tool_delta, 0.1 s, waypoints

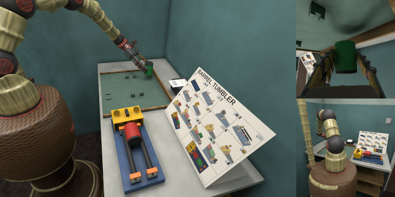R 14 507 991, 74 52 -43, 50 0 86, 58. Base. Camera 604, 3 62 78, 100 -4 0

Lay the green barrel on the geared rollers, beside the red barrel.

R452449503521513498490 B500500500
